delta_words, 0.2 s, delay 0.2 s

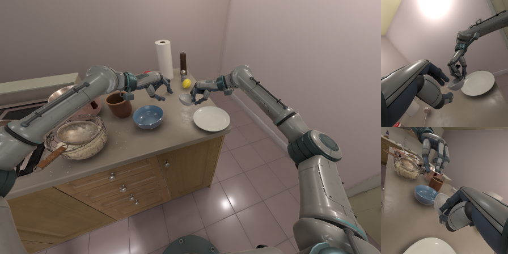R 20 395 539, -42 91 -4, -84 -37 40, 0, tips 13 40 121, 23 55 121, 4 54 122, -8 29 64, -17 31 57. L -100 321 491, 43 87 25, -64 49 -59, 27, tips 15 -27 122, 24 -68 123, 6 -68 123, -9 -31 78, -18 -32 70. Camera 533, 0 72 69, 100 0 0

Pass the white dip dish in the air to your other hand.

R right 29 down 3 away 3 tipaway 8 ccw 4 tipright 5t500517493i499493498m501490494r500499499l500500501 L right 45 down 29 away 27 tipaway 4 cw 8 tipleft 2 open 1t500500500i500500500m500500500r500499500l500500501
